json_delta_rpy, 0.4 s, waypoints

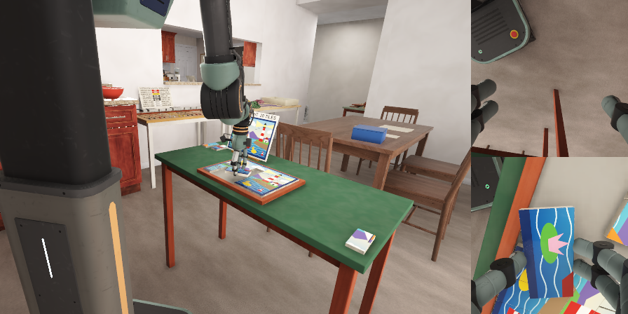R 420 -276 64, 0 0 -100, 98 -19 0, 44, tips 0 -31 145, 12 30 146, -12 30 146. L 291 276 185, 0 0 -100, 47 88 0, 103, tips 0 61 145, 12 -59 147, -12 -59 147. Base. Camera -488 -393 422, 94 13 -32, 16 -99 5

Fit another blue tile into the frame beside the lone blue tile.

{"right": {"position": {"x": 38.4, "y": 72.3, "z": -14.7}, "rotation": {"roll": 1.1, "pitch": 4.2, "yaw": -25.1}, "grip": 0.23, "thumb": {"thumb_x": 0.0, "thumb_y": 8.8, "thumb_z": -2.5}, "index": {"index_x": 0.0, "index_y": -6.9, "index_z": -1.2}, "middle": {"middle_x": 0.0, "middle_y": -7.0, "middle_z": -1.2}}, "left": {"position": {"x": -0.1, "y": 0.4, "z": -0.2}, "rotation": {"roll": -0.1, "pitch": 0.3, "yaw": -0.6}, "thumb": {"thumb_x": 0.0, "thumb_y": 0.8, "thumb_z": -0.1}, "index": {"index_x": 0.0, "index_y": -0.3, "index_z": 0.0}, "middle": {"middle_x": 0.0, "middle_y": -0.3, "middle_z": 0.0}}, "base": {"forward": 0.1, "left": -0.1, "turn_left": 0.0}}
